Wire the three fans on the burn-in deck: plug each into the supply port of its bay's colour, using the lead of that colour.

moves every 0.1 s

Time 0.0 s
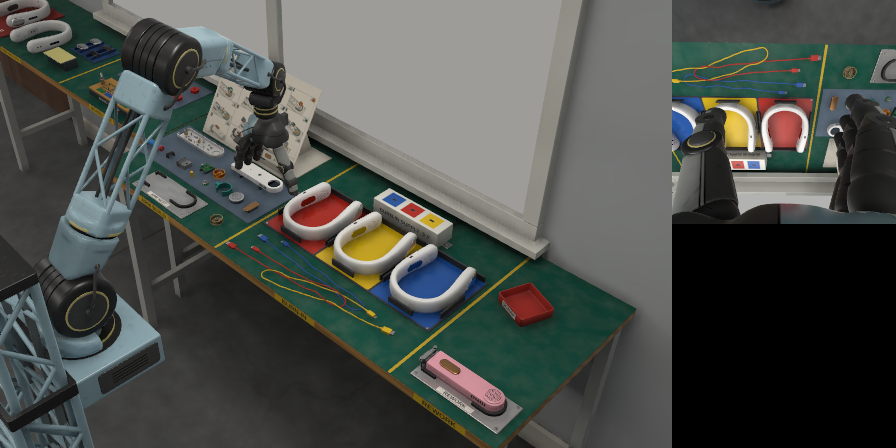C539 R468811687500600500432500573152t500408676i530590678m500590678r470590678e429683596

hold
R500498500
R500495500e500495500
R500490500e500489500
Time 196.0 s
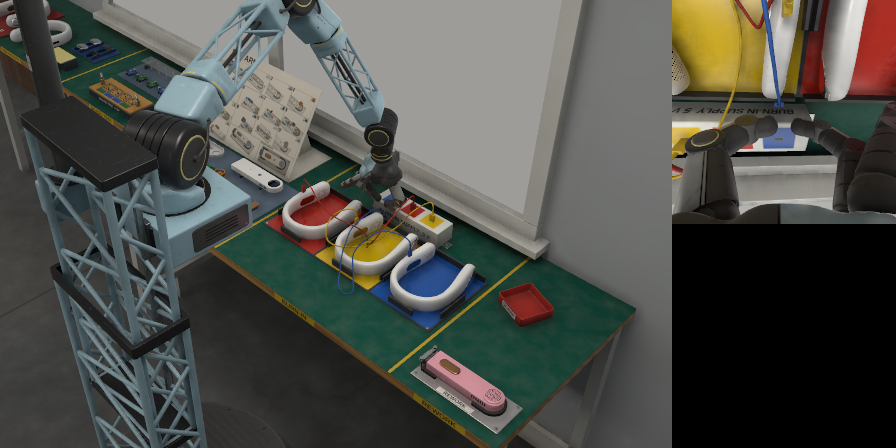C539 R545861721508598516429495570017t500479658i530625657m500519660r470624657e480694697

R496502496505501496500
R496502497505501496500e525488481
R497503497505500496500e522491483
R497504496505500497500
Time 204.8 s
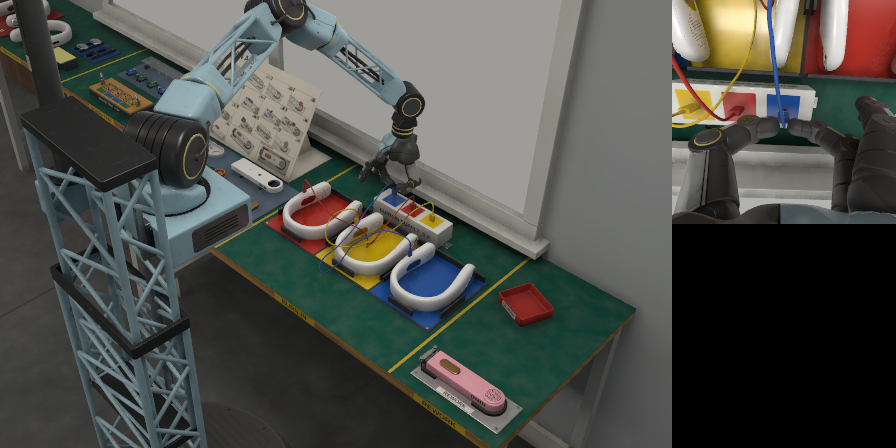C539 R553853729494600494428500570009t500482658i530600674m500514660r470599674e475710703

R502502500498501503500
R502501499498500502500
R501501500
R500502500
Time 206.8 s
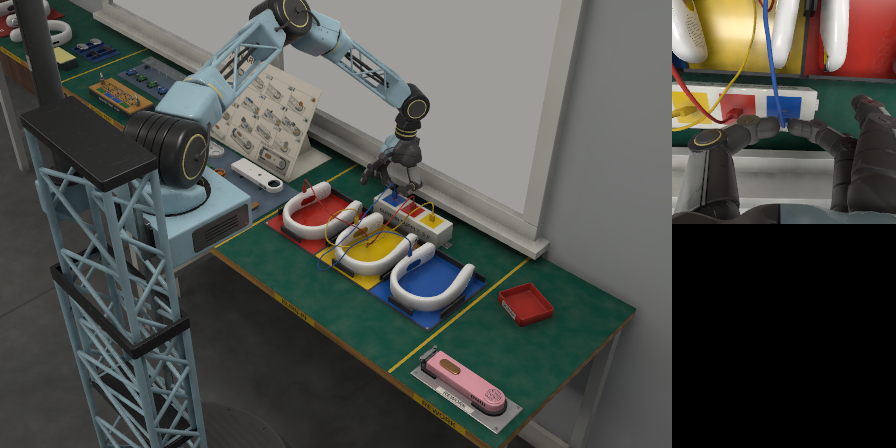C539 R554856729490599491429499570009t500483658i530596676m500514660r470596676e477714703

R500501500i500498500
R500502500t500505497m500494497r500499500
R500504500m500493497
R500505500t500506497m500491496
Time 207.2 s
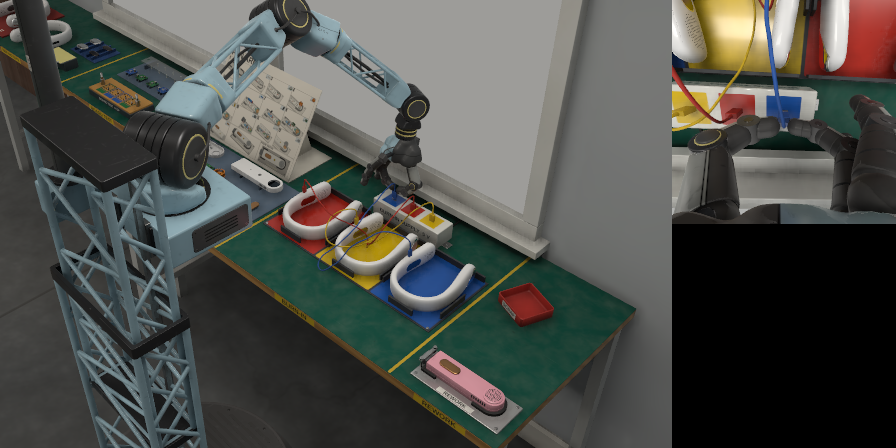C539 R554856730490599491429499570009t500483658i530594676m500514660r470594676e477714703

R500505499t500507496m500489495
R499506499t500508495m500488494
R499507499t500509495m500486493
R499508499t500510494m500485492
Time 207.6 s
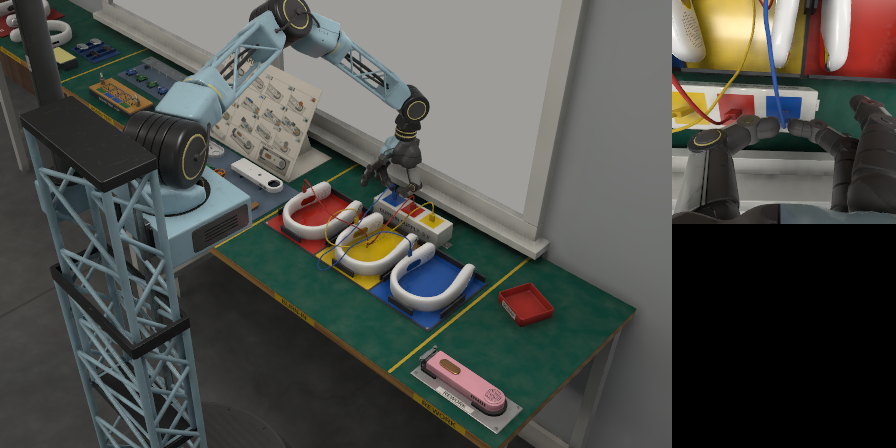C539 R554857730490599491429499570009t500483657i530594676m500515660r470594676e477715703

hold
hold
R500504499
hold
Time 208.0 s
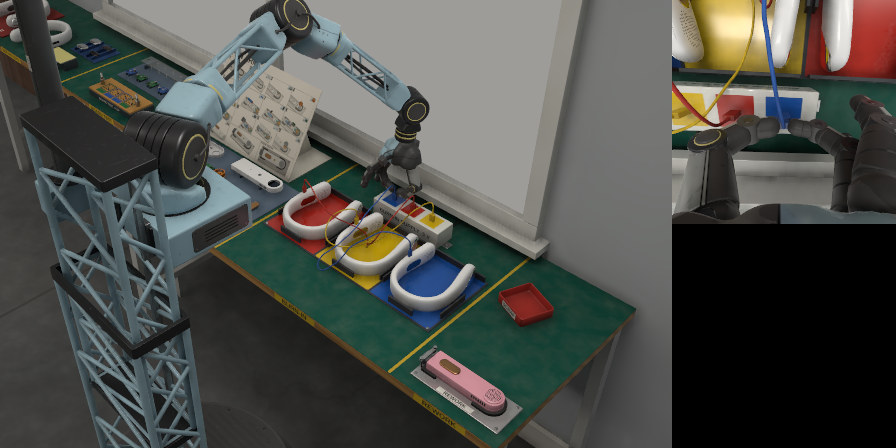C539 R554858729490599491429499570009t500483657i530594676m500515660r470594676e477716703

hold
hold
hold
hold
R499505500t500511494m500483492
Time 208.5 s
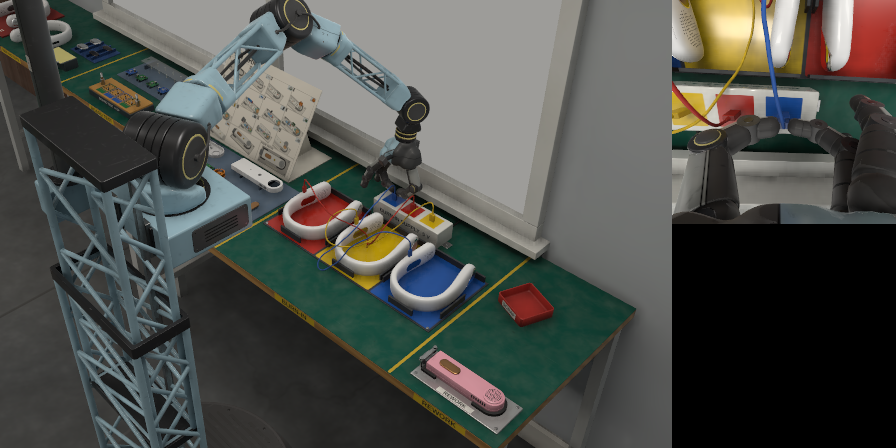C539 R554858730490599491429499570009t500483657i530594676m500515660r470594676e477716703

R499506500
R499507499m500483491
hold
R499509499
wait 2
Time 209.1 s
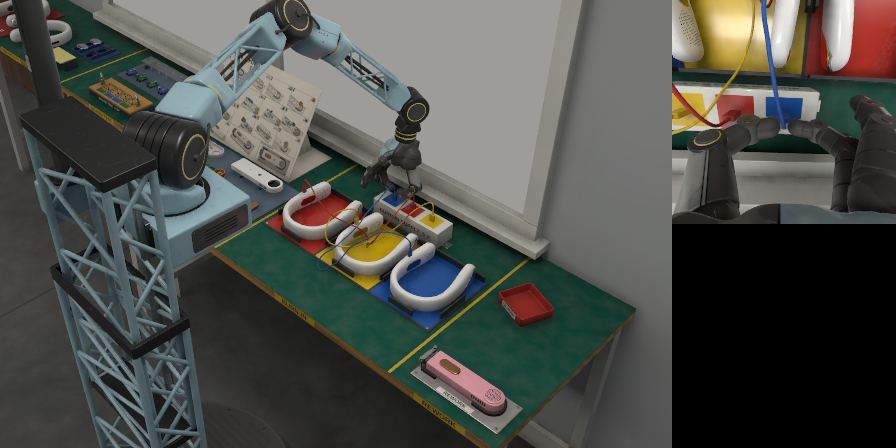C539 R554858729490599491429499570009t500483657i530594676m500515659r470594676e477716703

R500506500t500508496m500486493
R500504500t500503499m500495498
R500502500t500499500m500500501
R500499500m500501500
R499489500t500498500
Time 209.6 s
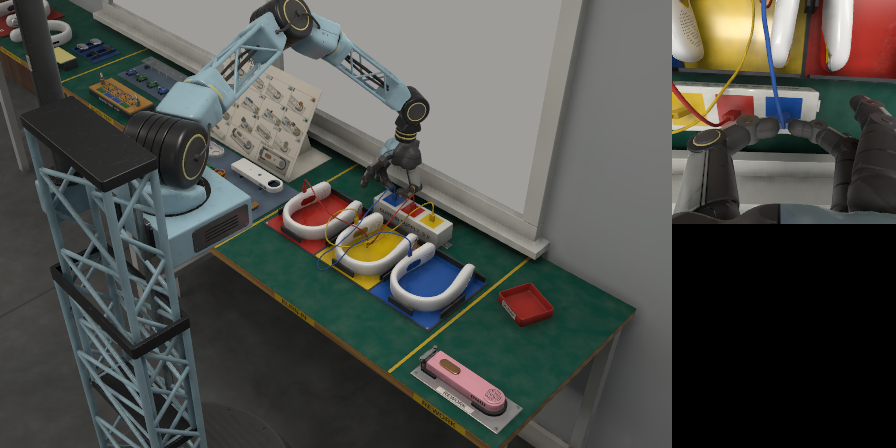C539 R554858729490599491429499570010t500482657i530594676m500515659r470594676e477716703

R499478500m500502500
R500465500t500495500i500513494m500505500r500513493
R500457499t500492501i500520489m500508501r500517491
R498451497t500489501i500517490m500511501r500521488e491462495
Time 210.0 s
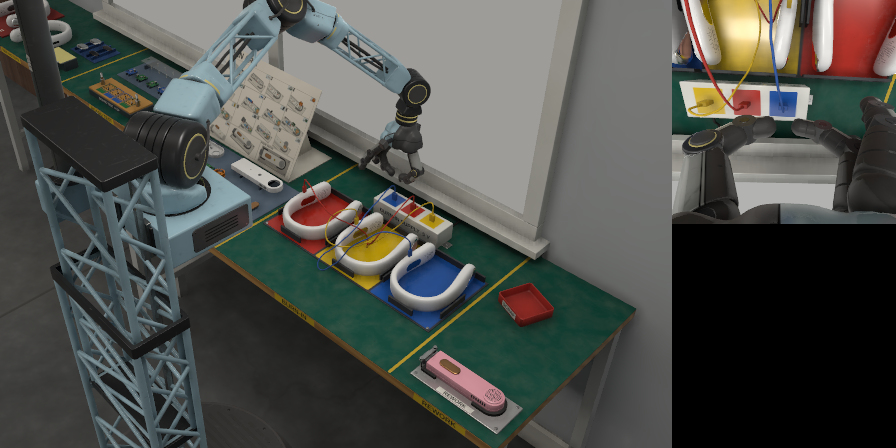C539 R554842729491599492429499570021t500477657i530608669m500521660r470607669e474706703

R493451493t500489501i500516489m500511501r500514491
R482460482i500511492r500512491
R472471473i500509493r500509493
R469480470t500498500i500506495
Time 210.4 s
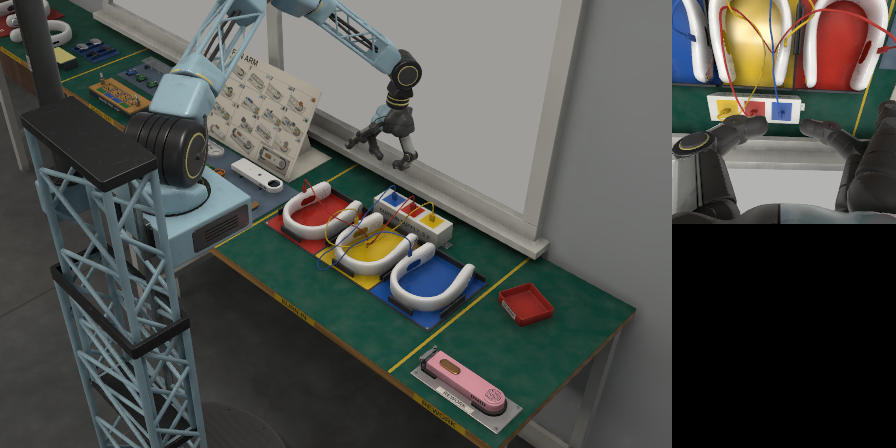C539 R545826721491599492429499570039t500468658i530622659m500530660r470623658e466687700

R472486471
R478491477
R484494484
R492497492e498492497
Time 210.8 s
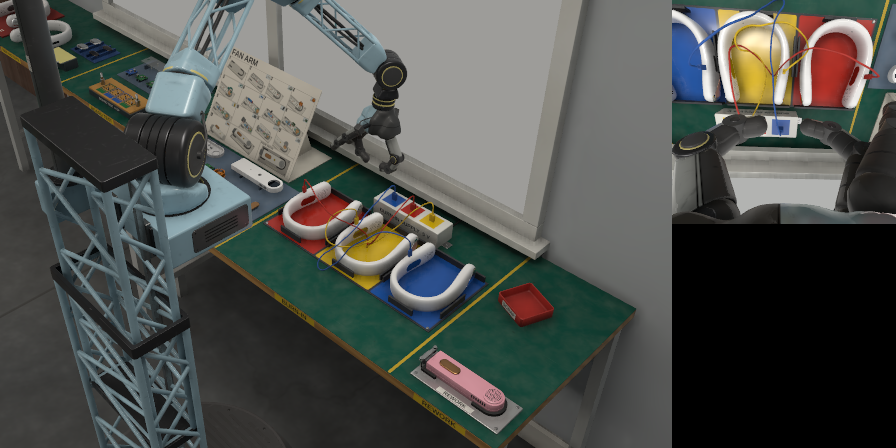C539 R536822712491599492429499570040t500467658i530624657m500530660r470624657e459677698

Re502497498
hold
hold
hold
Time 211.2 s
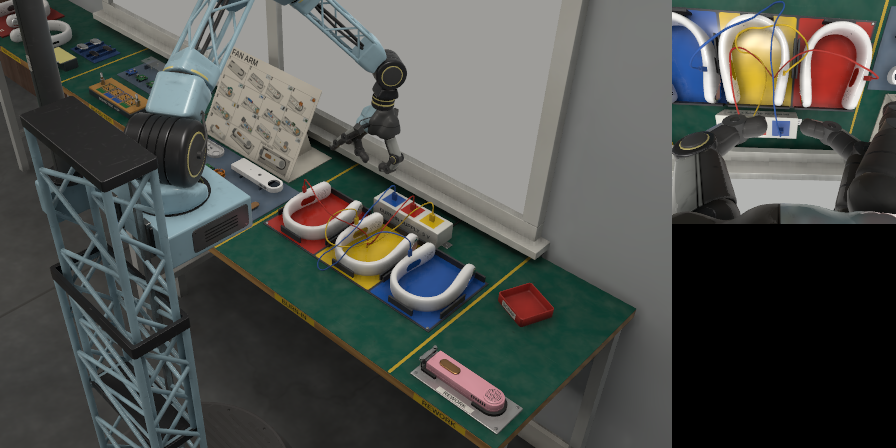C539 R536822712490599491429499570040t500467658i530624657m500530660r470624657e459676698

hold
hold
hold
hold
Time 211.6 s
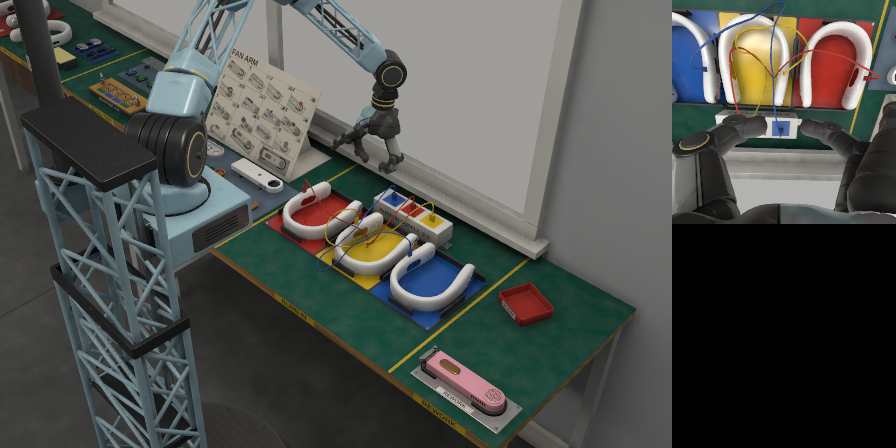C539 R536822712490599491429499570040t500467658i530624657m500530660r470624657e459676698

hold
hold
hold
hold
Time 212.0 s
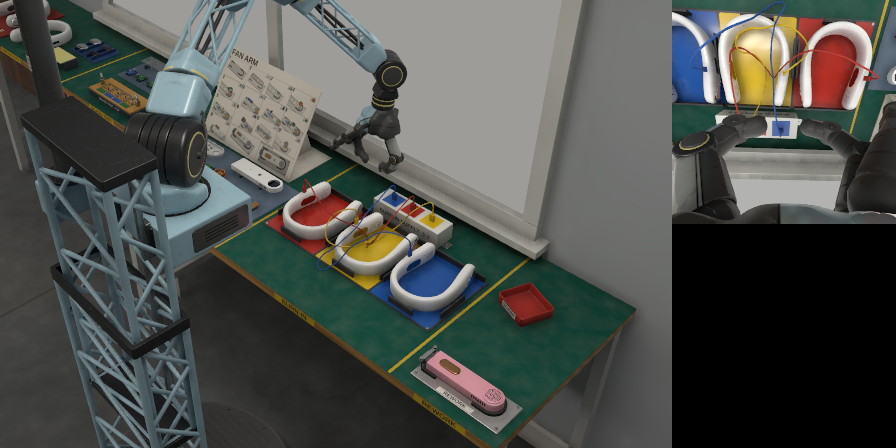C539 R536822712490599491429499570040t500467658i530624657m500530660r470624657e459676698

done
